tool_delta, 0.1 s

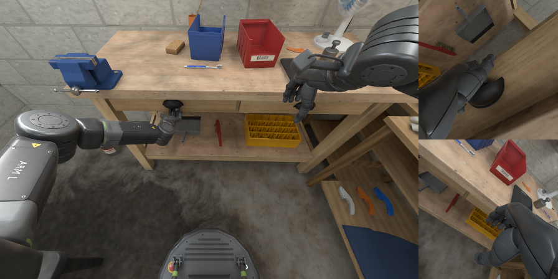R 227 289 316, 0 100 0, 1 0 100, 65, tips 15 7 124, 21 87 125, 4 87 125, -12 87 122, -28 89 109. L -189 498 578, 0 -31 95, 0 -95 -31, 0, tips 64 -96 79, 23 -80 104, 5 -84 111, -13 -78 106, -22 -32 73. Base. Head 0 46. Camera 1272, 0 81 59, 100 0 0

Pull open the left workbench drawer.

R500500500500500500501t500500500i500500500m500500500r499500500l500500500 L500506502500499500500t500500500i500500499m500500500r500500500l500500500 B500500500 E499500
